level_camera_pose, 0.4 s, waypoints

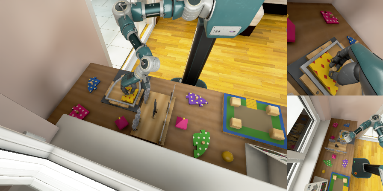R -109 613 419, -6 100 -1, -100 -6 -2, 5, tips 15 37 125, 24 57 125, 6 58 125, -10 42 56, -22 42 51. Base. Camera 669, -4 84 54, 100 5 0
R473653355494600499400494498005t500500500i500500500m500500500r500500500l500500500 B500500500

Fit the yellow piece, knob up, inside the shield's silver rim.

R472654355493600500400493497000t501511496i499496498m500494497
